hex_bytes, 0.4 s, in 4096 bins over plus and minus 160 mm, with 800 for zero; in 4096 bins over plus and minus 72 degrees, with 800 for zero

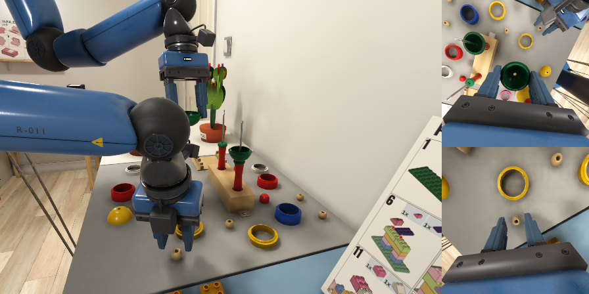R -66 299 345, 2 97 26, 100 0 -9, 35. L -65 115 516, 12 97 -23, -88 0 -47, 53. Base. Camera 339, 1 34 94, 100 -4 0

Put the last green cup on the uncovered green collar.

7FD800805800800800A0662241865E8297FD77089B800800800
